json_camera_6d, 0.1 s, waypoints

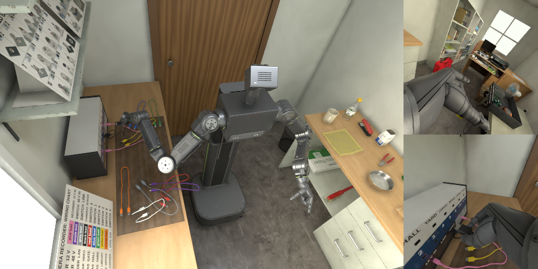R -479 -67 1372, -68 59 44, -26 -75 61, 8, tips 13 24 105, 13 51 106, 6 38 53, -9 36 47, -18 36 43. L 500 355 1174, -60 77 -22, -80 -56 24, 61, tips 13 11 103, 13 -88 104, 5 -37 62, -8 -34 56, -18 -32 50. Base. Camera 1282, 8 -65 -76
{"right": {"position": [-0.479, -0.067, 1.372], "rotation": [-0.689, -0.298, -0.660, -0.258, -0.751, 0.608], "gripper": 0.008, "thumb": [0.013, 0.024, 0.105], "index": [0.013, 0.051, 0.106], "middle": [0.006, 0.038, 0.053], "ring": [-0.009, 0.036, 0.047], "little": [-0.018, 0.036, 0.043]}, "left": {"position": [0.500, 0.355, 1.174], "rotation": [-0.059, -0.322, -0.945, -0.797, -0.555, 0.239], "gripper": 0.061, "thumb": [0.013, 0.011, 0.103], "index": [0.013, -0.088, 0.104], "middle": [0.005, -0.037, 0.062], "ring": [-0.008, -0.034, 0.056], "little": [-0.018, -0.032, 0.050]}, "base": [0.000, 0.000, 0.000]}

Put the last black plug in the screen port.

{"right": {"position": [-0.480, -0.069, 1.375], "rotation": [-0.693, -0.307, -0.652, -0.247, -0.749, 0.615], "gripper": 0.000, "thumb": [0.014, 0.037, 0.101], "index": [0.015, 0.039, 0.101], "middle": [0.006, 0.038, 0.053], "ring": [-0.008, 0.036, 0.047], "little": [-0.018, 0.035, 0.044]}, "left": {"position": [0.499, 0.351, 1.174], "rotation": [-0.056, -0.318, -0.946, -0.793, -0.561, 0.235], "gripper": 0.060, "thumb": [0.013, 0.010, 0.103], "index": [0.013, -0.089, 0.104], "middle": [0.005, -0.037, 0.062], "ring": [-0.009, -0.034, 0.055], "little": [-0.018, -0.032, 0.050]}, "base": [-0.049, -0.001, -0.001]}
